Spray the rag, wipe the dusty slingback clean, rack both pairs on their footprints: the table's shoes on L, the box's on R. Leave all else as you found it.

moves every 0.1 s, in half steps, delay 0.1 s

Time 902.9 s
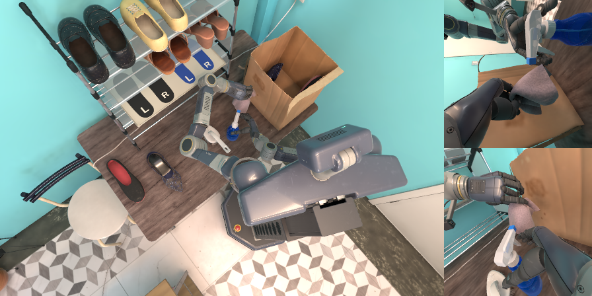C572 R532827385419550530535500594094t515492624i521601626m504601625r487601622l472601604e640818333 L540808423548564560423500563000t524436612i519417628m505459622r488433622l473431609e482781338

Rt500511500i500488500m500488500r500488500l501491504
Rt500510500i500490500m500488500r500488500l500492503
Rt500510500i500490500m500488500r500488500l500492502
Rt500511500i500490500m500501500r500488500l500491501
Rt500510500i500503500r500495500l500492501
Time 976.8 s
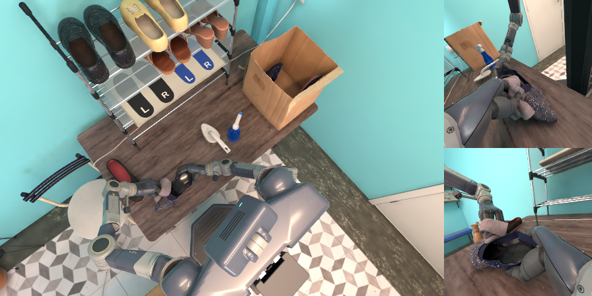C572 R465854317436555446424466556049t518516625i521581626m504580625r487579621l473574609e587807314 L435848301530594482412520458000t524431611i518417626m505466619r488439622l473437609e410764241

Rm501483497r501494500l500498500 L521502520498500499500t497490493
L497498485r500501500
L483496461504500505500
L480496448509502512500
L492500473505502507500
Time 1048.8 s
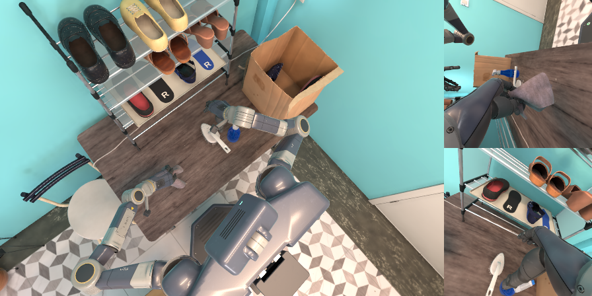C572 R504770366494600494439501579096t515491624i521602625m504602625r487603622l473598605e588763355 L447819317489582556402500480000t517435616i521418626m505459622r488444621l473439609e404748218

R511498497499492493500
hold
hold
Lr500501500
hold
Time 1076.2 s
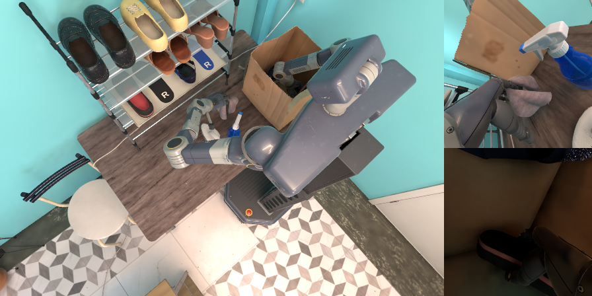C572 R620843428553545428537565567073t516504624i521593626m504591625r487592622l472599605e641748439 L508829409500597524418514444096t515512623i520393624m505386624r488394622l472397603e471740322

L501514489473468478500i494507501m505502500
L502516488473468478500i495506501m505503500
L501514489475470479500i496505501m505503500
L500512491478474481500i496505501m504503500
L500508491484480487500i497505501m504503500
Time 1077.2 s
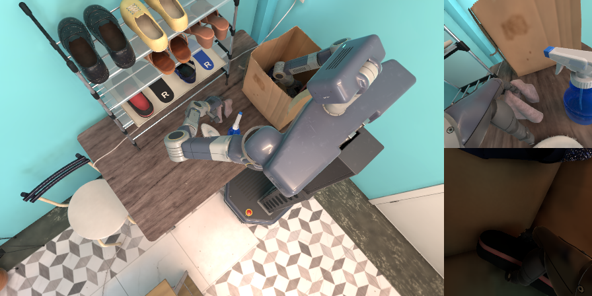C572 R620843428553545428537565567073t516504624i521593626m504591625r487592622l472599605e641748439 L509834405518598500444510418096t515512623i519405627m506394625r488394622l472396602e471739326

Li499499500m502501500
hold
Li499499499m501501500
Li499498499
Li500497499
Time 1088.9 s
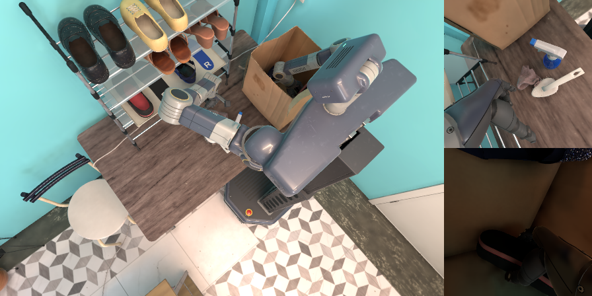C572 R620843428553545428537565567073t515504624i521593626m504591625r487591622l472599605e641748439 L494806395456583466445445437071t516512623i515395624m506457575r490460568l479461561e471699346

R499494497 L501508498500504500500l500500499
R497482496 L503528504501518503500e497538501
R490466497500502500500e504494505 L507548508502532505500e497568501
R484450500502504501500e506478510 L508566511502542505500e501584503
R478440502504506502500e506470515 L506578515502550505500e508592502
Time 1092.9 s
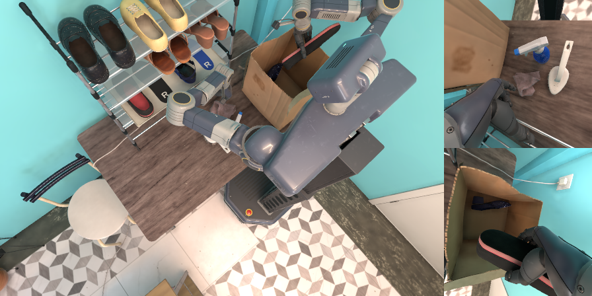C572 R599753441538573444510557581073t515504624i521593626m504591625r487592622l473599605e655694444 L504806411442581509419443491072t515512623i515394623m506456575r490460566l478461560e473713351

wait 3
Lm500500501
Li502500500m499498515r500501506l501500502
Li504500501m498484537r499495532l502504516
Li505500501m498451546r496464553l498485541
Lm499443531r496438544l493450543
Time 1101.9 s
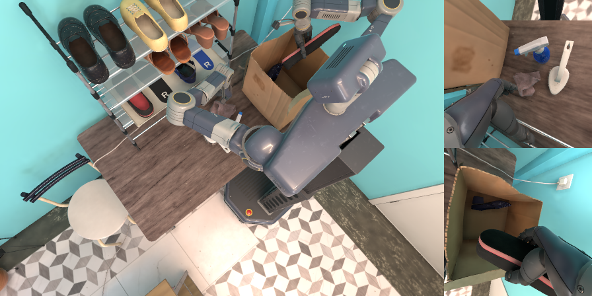C572 R599753441538573444510557581073t516504624i522593626m504591625r488592622l473599605e655694444 L504806411442581509419443491096t515512623i521394624m504394625r488393622l471396602e474713351

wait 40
Ri500472499l499500500
hold
hold
hold
hold
hold
hold
hold
hold
hold
hold
hold
hold
hold
Ri499472499l501500500
hold
hold
Rl500501500
hold
hold
hold
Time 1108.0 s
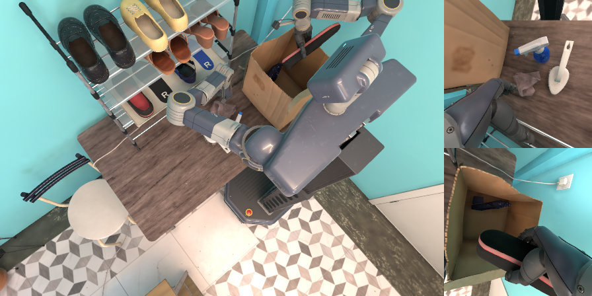C572 R599753441538573444510557581073t515504624i521593626m504591625r488592622l473599605e655694444 L504806411442581509419443491096t515512623i521394624m504394625r488393622l471396602e474713351

hold
hold
hold
hold
Rl499500500
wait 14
Rt502547489l499499500
hold
hold
Rl500499501
hold
hold
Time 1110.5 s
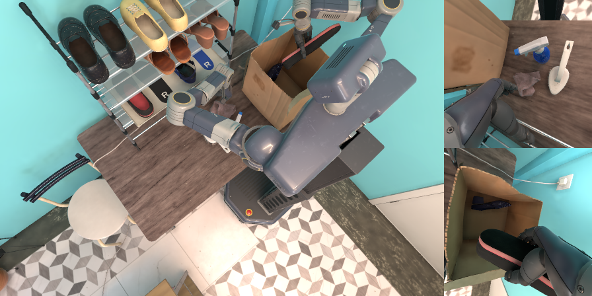C572 R599753441538573444510557581073t516505624i521593626m504591625r488592622l473599605e655694444 L504806411442581509419443491096t515512623i521394624m504394625r488393622l471396602e474713351

Rl500501499
hold
Rl499504498
Rl500491504
Rl500494503
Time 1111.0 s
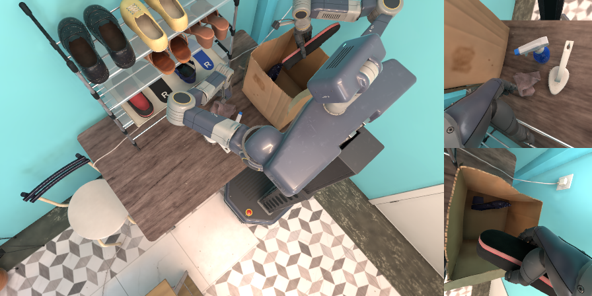C572 R599753441538573444510557581073t516505624i521594626m504591625r488592622l472599605e655694444 L504806411442581509419443491096t515512623i521394624m504394625r488393622l471396602e474713351

Ri500471499l500502499
Rm500486499l500502499
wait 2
Rl500501500
hold
Rt501547490l500499500
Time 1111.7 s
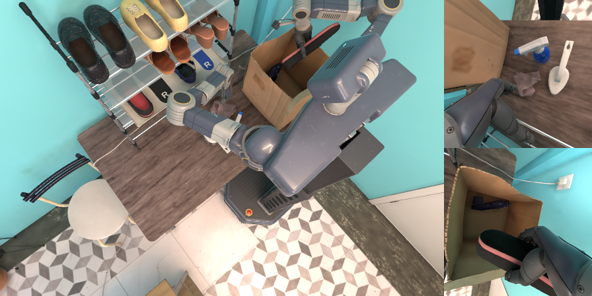C572 R599753441538573444510557581073t516505624i522594626m504591625r488592622l473600605e655694444 L504806411442581509419443491096t515512623i521394624m504394625r488393622l471396602e474713351

Rl500498501
Rl500497501
hold
hold
Rt500548489l500497501
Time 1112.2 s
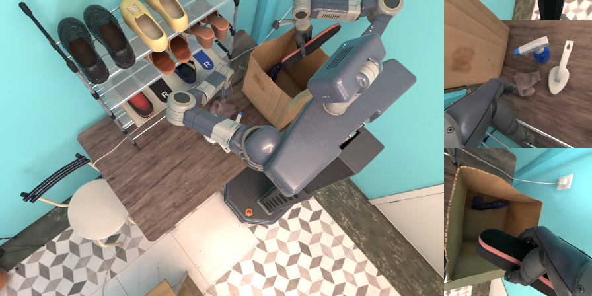C572 R599753441538573444510557581073t517504624i522593626m504591625r488591622l473598606e655694444 L504806411442581509419443491096t515512623i521394624m504394625r488393622l471396602e474713351

hold
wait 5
Rt498548489l500499501
hold
hold
Rl500501500
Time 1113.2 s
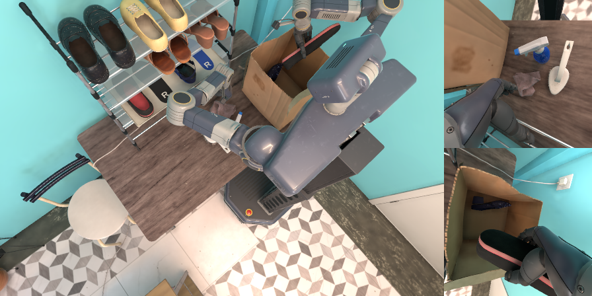C572 R599753441538573444510557581073t515505624i522593626m504591625r488592622l473599605e655694444 L504806411442581509419443491096t515512623i521394624m504394625r488393622l471396602e474713351

hold
hold
hold
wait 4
R488494493494500511500t502547489e505492496 L500474488506500489500
R476492489486500522500e512490491 L501446478512500479500
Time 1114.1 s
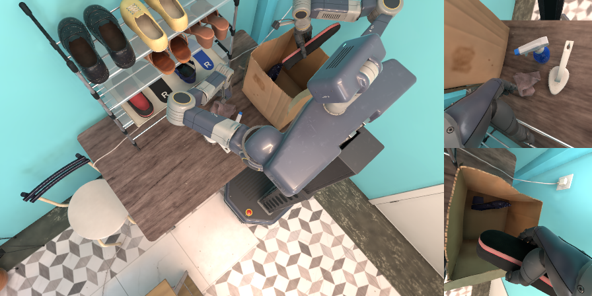C572 R597753441536573442508560580073t515505624i522593626m504591625r488592622l473600605e656693444 L505804411445583511417445490096t515512623i521394624m504394625r488393622l471396602e472713348

R465488485481502531500e517500489 L500424466518498471500
R458486481477502538500e518504487 L502410462522496464500
R455488482473502540500e521526491 L508408465521496461500
R456488485473502540500e519544494 L515412472522496460500t500498501i500501501m500502500r500502500l501501501
R457490488473502540500 L524416481523496458500
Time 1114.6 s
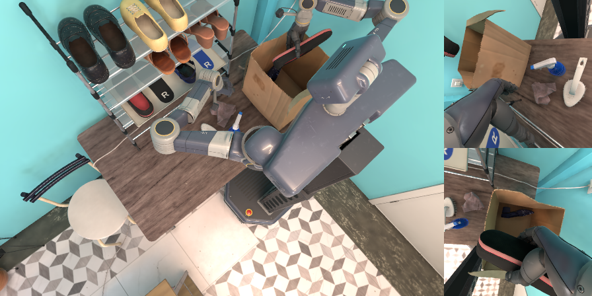C572 R585750436510565425485576564073t515505624i522593626m504591625r488592622l473600605e661698441 L508780403473592528405479479096t515512623i521395624m504394625r488394622l472396603e463711319

R458490486473502540500 L532420488523498458500
R456490485473504540500 L538424493525498459500
R455492482473504540500t503548489i499471499l499500500 L543428496526496457500
R455492482473502540500e499568493 L547430501524496456500
R455492482474502538500e492566493 L551430503524498456500
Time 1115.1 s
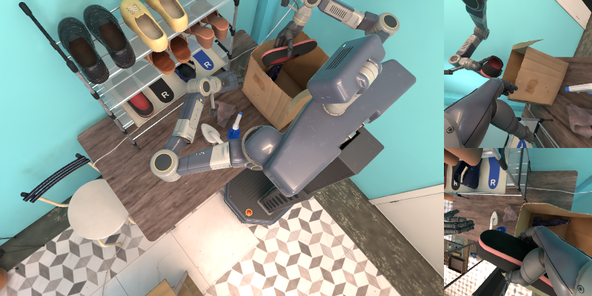C572 R571747432487542410456579543073t515505624i521593626m504591625r488592622l473600605e664717439 L520759403509586550406523476096t515510624i521396624m504396625r488395622l472397603e465725301

R457494483475502537500e491566491 L553432504524498456500
R462494486477502533500 L552436505525496454500
R472494489485502524500 L553436506525496454500
R484496491491502513500 L554434505526496457500
R494496494496502507500 L553438504524498461500
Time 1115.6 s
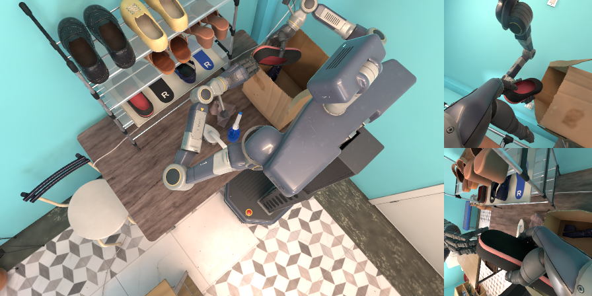C572 R562745428478520405436571530073t515505624i521593626m504591625r488592622l473600605e661732437 L535740406538562569425564485096t515510624i521396624m504396625r488395622l472397603e475746298

L546446503522498464500e552576513
R502498496500500500500 L535462503515498472500
L522476501510498482500
L510488499
hold
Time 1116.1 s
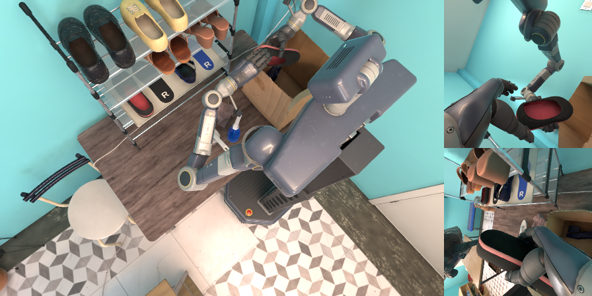C572 R562745428477519404436571529073t515505624i521593626m504591625r488592622l473600605e661733436 L544730407548543576440580493096t515510624i521396624m504396625r488395622l472397603e484758300

L499500497501500498500
Rt504548489 L500500496
hold
L503500499
L510508510503500499500
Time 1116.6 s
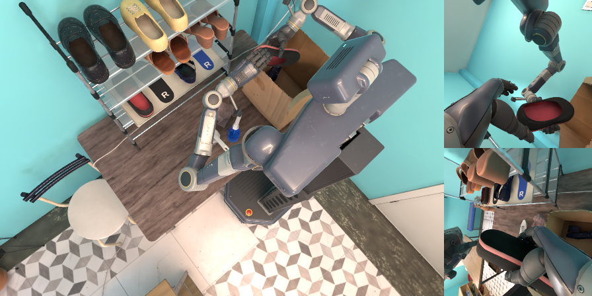C572 R562745428477519404436571529073t516505624i521594626m504591625r488592622l473600605e661733436 L544730407549542577441581493096t515510624i521396624m504396625r488395622l472397603e484759300

L518518521505498498500
L527524531507498499500
L530528537507498499500
L527524533507498499500
L521518528
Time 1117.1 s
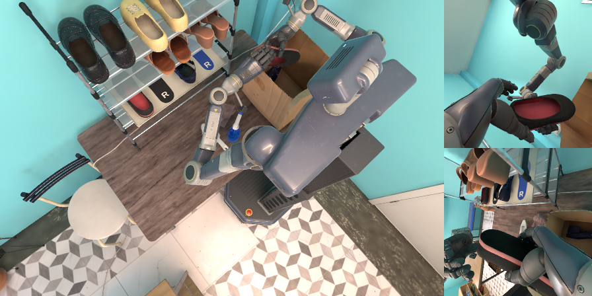C572 R562745428477519404436571529073t516505624i521594626m504591625r488592622l473599605e661733436 L551736418548537580442581497096t515510624i521396624m504396625r488395622l472397603e490765308

L517512523
L513508518
L509506512
L506504506
hold
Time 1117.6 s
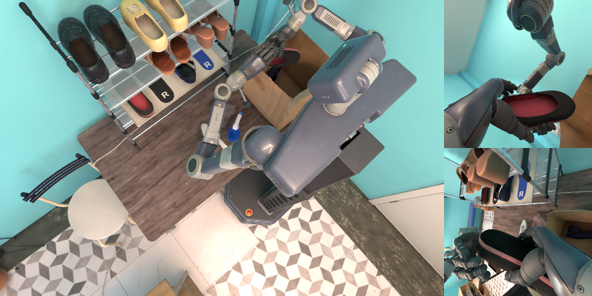C572 R562745428477519404436571529073t516505624i521594626m504591625r488592622l473599605e661733436 L554739422548537580442581497096t515510624i521396624m504396625r488395622l472397603e491766314

hold
Lt500494501i500506501m500505500r500504500l500501501
Lt500486501i500515501m500512500r500512500l500507504
Lt500487500i500514500m500512500r500512500l500508504
Lt500490500i500511500m500512500r500512500l500510504
Lt500503500i500512500m500512500r500512500l500511503
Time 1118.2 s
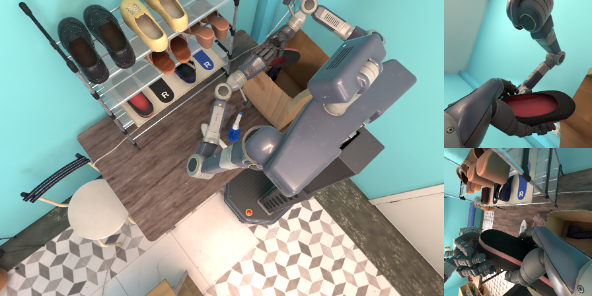C572 R562745428477519404435571529073t516505624i521593626m504591625r488592622l473599605e661733436 L554739422548537580442581497072t515498624i521412625m504410625r488409622l473407608e491766314

Rl500501499 Li500502500m500512500r500512500l500513501
Lt500488500i500502500m500499500r500504500l500502499
L499500497500498500500t501465497i500509499m500500499r500502500
Lt502450491i500521498m500506499r500503500
Lt503450489i500526497m500512499r500507499
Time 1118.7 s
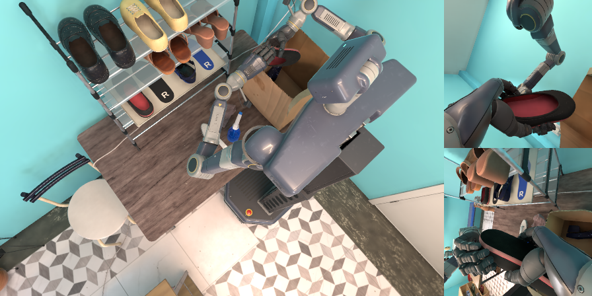C572 R562745428477519404436571529073t516505624i521594626m504591625r487592622l473599605e661733436 L554739422547537580442581497068t515495625i521413625m504412625r488414622l473415609e491766313

Rt501548489i500470499r500493500l499501500 Lt503451488i499528496m500514498l500501500
hold
Rl500502499
Rl500503498 Lm501513498
Ri500471499l500498501
Rt501537495i500478501m500490499r500495500l500498501
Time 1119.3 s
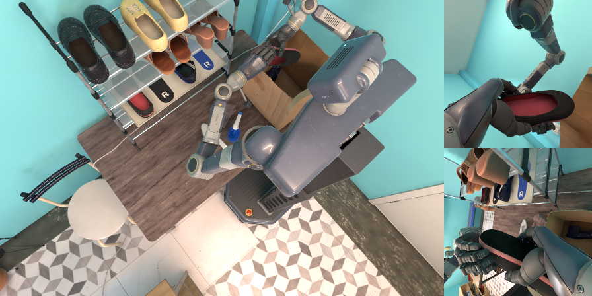C572 R562745428477518404436571529073t516505624i521594626m504591625r487592622l473599605e661733436 L554739422547537580442581497067t515495625i521414625m504413625r487415622l473416609e491766313

Rt500513500i500493501m500497500r500498500l500501500
Rt500499500i500501500m500501500r500501500l500502499
Rt500499500i500502500m500502500r500502500l500503498
Rt500498500i500503500m500503500r500504500l500504498
Rt500497500i500504500m500504500r500505500
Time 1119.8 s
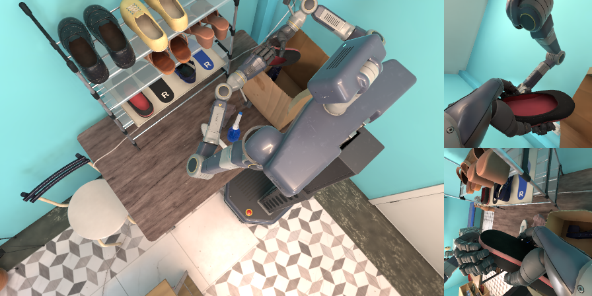C572 R562745428477519404436571529080t516501624i521597626m504594626r487595622l473602604e661733436 L554739422547537580442581497067t516495625i521414625m504413625r487414622l473416609e491766314

R499500497t500486499i500508499m500511500r500509500
Rt500484498i500507499m500511500r500508500l499502499
Rt500491499i500504499r500507500
Rr500505500
Rt499501501
Ri500501500m500501500
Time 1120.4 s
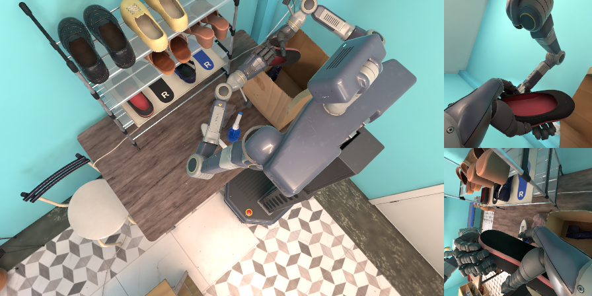C572 R562745428477519405436571529096t516486623i522605625m504606626r487607622l472605602e661733436 L554739422547537580442581496067t516495625i521414625m504413625r487414622l473416609e490766314

R501498498
R506494519
R512490541
R513488551
R513488551
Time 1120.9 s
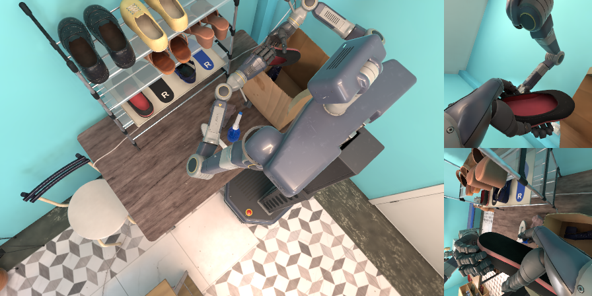C572 R563744435477519405436571529096t515487623i521604625m504606626r487607622l472605602e660731438 L554739422547537580442581496067t516495625i521414625m504413625r487414622l473416609e490766314

R514488549e489480517 Lt501451488r501508499
R513488543e490480515
R507494524
R502496505
hold
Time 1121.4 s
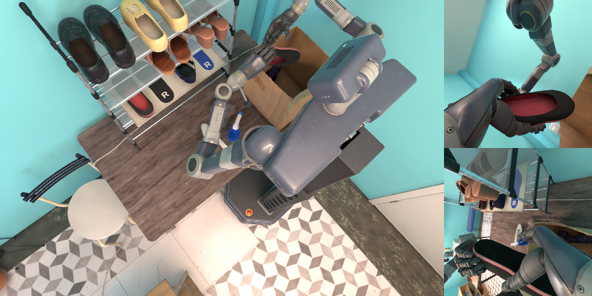C572 R566741446477519404436571529096t515487623i521604625m504606626r487607622l472605602e657728441 L554739422547537580442581496067t515495625i521414625m504413625r488414621l473416609e491766314

hold
R500500496
hold
hold
R500500496
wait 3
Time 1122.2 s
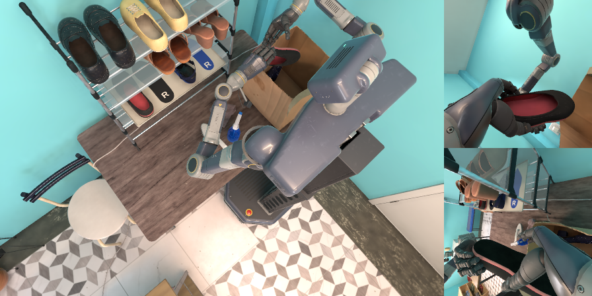C572 R566742446477519405436571529096t515487623i521604625m504606626r487607622l472605602e658728441 L554739422547537580442581496067t515495625i521414625m504413625r488414621l473416609e491766314

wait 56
Lt503452488r501508500
hold
hold
hold
hold
hold
hold
hold
hold
hold
hold
hold
hold
hold
hold
hold
hold
hold
hold
hold
hold
hold
hold
Le518514501
Le538528502
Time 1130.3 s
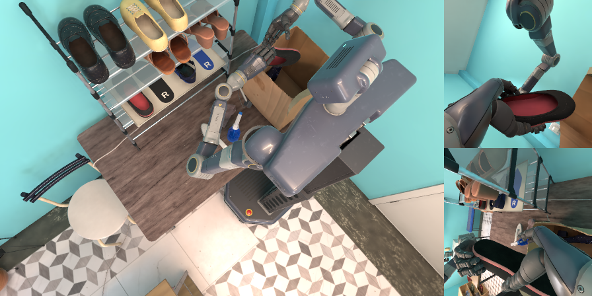C572 R566742446477519405436571529096t515487623i521604625m504606626r487607622l472605602e658728441 L554739422547537580442581496067t515495624i521414625m504413625r488414622l473416609e492767314

Le548534504
Le554534505
Le556530506
Le555526507
Le552524510
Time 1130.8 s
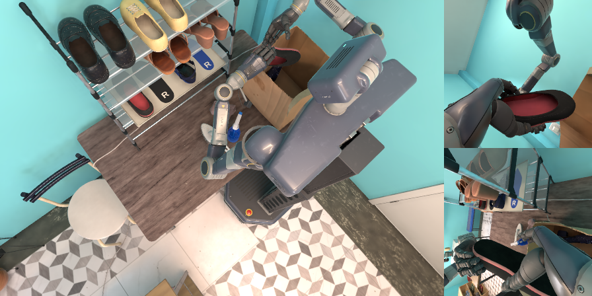C572 R566742446477519404436571529096t515487623i521604625m504606626r487607622l472605602e658728441 L554739422547537580442581496067t515495624i521414625m504413625r488414622l473416609e506775315

Le549520511
Le544516511
Le542512511
Le538510509
Le534508509
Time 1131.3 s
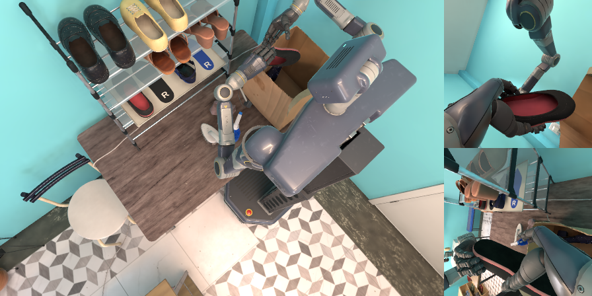C572 R566742446477519405436571529096t515487623i521604625m504606626r487607622l472605602e657728441 L554739422547537580442581496067t515495624i521414625m504413625r488414622l473416609e519780318

L498500492502500496500e535508503
L486508476502494488500e557512474
L472516460502484476500
L461524442501478462500
L454530429501474453500
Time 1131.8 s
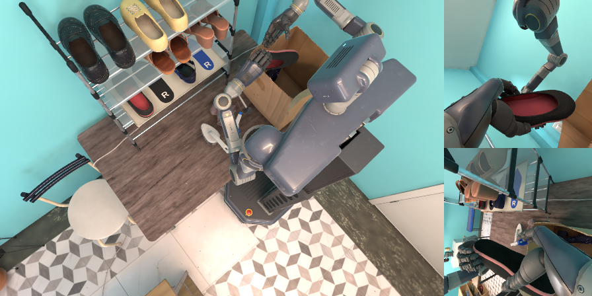C572 R566742446477519404436571529096t515487623i521604625m504606626r487607622l472605602e658728441 L548742415544528585458590492067t515495624i521414625m504413625r488414622l473416609e540782307

L450532425501472453500
L449534427501472453500
L445534429499470452500
L441532429497470451500
L439530428496470452500e572450478
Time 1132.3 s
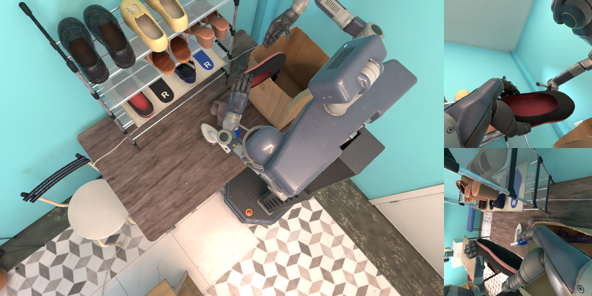C572 R566742446477519404436571529096t515487623i521604625m504606626r487607622l472605602e657728441 L531752393524511596510598486067t515495624i521414625m504413625r488414622l473416609e576769296

L436530429496470452500e547456464
L434528430495470451500e531460455
L432528429495470451500e526460457
L431528430494470453500e524462468
L429528434492470452500e522464473
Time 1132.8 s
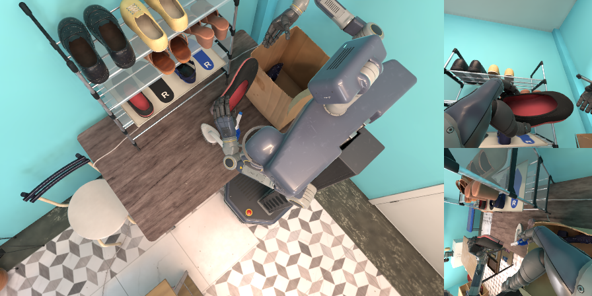C572 R566742446477519405436571529096t515487623i521604625m504606626r487607622l472605602e657728441 L514760375503511599551585489067t515495624i521414625m504413625r488414622l473416609e587757285

L429524438492470452500e517466477
L430522446494468453500e520470488
L430520453494468453500e516476491
L432518458494468453500e508482489
L435516469493466455500e500490487
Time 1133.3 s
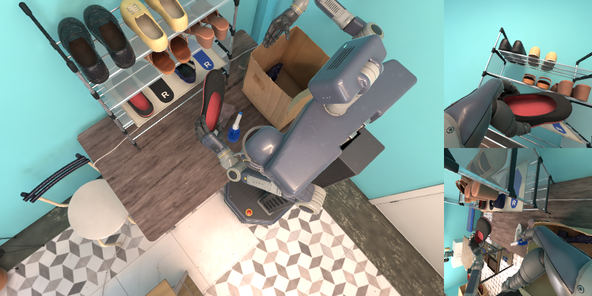C572 R566742446477519404436571529096t515487623i521604625m504606626r487607622l472605602e657728441 L493768360479525595586550506067t515495624i521414625m504413625r488414622l473416609e591750280

L436514479493466455500
L437510491495466454500
L436506499494464456500
L441506504493466458500
L450504504495470463500
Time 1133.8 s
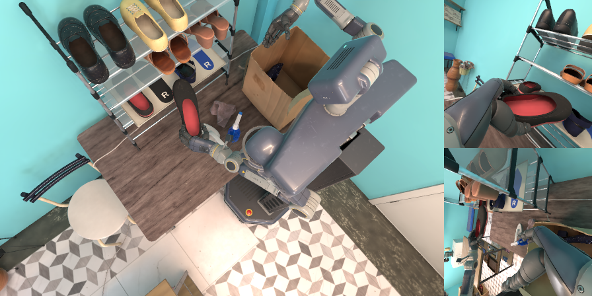C572 R566742446477519405436571529096t515487623i521604625m504606626r487607622l472605602e657728441 L475772358465543583593513533067t515495624i521414625m504413625r488414622l473416609e582757277

L464502503497478473500
L478500502498486483500
L491498500
hold
R500498496
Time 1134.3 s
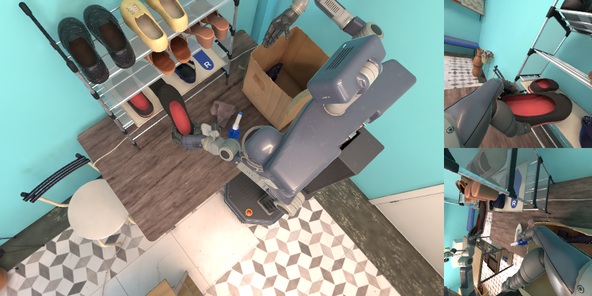C572 R566742446477519405436571529096t515487623i521604625m504606626r487607622l472605602e657728441 L471772359462549579591504541067t515495624i521414625m504413625r488414622l473416609e575765281

L499498497
hold
hold
hold
hold
hold
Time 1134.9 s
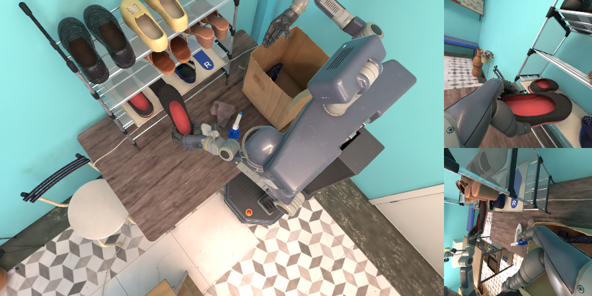C572 R566742446477519405436571529096t515487623i521604625m504606626r487607622l472605602e657728441 L471772359462548579591504541067t515495624i521414625m504413625r488414622l473416609e575765281

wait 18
L490500518501496498500
L480502541501492498500
L469502561500490500500
L463504571499488502500
L461502576499488502500
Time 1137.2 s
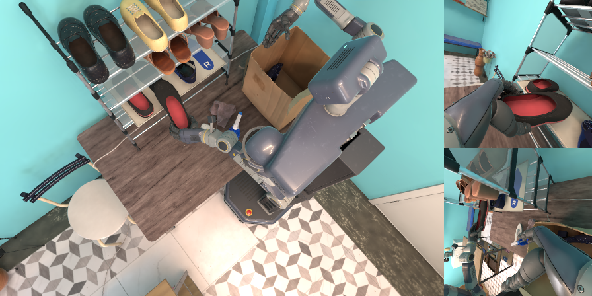C572 R566742446477519405436571529096t515487623i521604625m504606626r487607622l472605602e657728441 L465773369458549576588503547067t515495624i521414625m504413625r488414622l473416609e563776294

L461500575500488500500
L462500573500488500500
L463502576500488500500
L462504577500486500500
L462504573500488500500
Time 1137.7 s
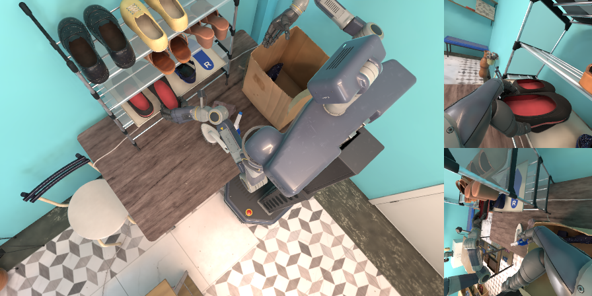C572 R566742446477519405436571529096t515487623i521604625m504606626r487607622l472605602e657728441 L454774391449550570582504557067t515495624i521414625m504413625r488414622l473416609e536783311

L469506561498490499500
L477512542498492499500
L487516525t504452489i499528496m502514498
L493516512500498500500
L497512505
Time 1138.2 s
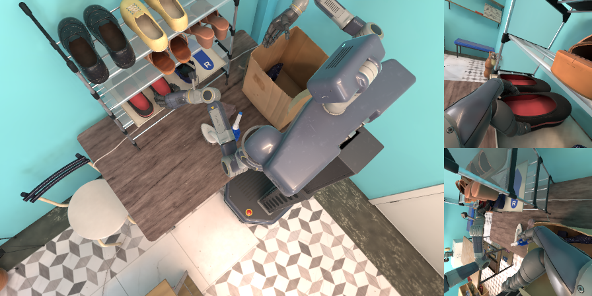C572 R566742446477519405436571529096t515487623i521604625m504606626r487607622l472605602e658728441 L446779405444552564577505564067t516495625i520414625m505413625r488415622l473416609e524781321

L496508503500500500500t502463494i499521498m501510498r500506500
Lt500487500i500507500m500504500r500502500
Lt500501500i500499500m500499500r500499500l500499500
Lt500502500i500498500m500498500r500498500l500497500
Lt500502500i500497500m500496500r500496500
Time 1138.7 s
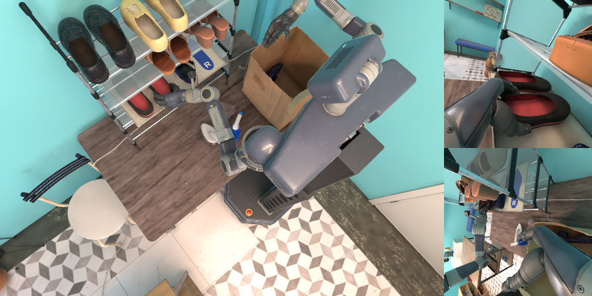C572 R566742446477519404436571529096t515487623i521604625m504606626r487607622l472605602e657728441 L446780405444552564577505564071t515498624i521412626m504411625r488413622l473415609e524781322

Lt501503500i500496500m500496500r500496500l500496500
Lt500510499i500489500m500489500r500489500l500490498
Lt500508500m500491500r500490500l500490497
Lt500504500i500495500m500496500
Lt500499500l500496498
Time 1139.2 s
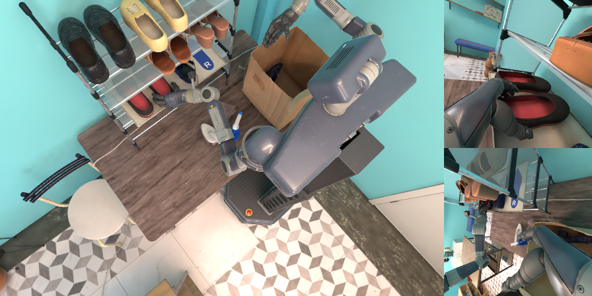C572 R566742446477519405436571529096t515487623i521604625m504606626r487607622l472605602e657728441 L446780405444552564577505564090t515506624i521401626m504401625r488401622l473402606e524781321

hold
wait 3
L509496487
L521492475
L530490462
L534488455
